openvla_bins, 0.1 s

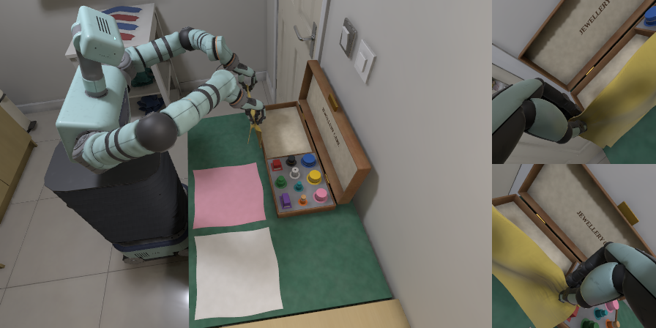R 33 -155 992, 6 60 80, 99 -15 3, 1, tips 11 29 105, 17 41 105, 2 45 106. L 6 -298 1103, 6 60 80, -99 14 -4, 0, tips 13 -36 103, 17 -47 105, 3 -48 103. Base. Camera 883, -7 -60 -80

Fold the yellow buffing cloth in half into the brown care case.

136 127 128 128 128 128 0 128 128 128 128 128 128 128 128 128 136 127 128 128 128 128 1 128 128 128 128 128 128 128 128 128 128 128 128
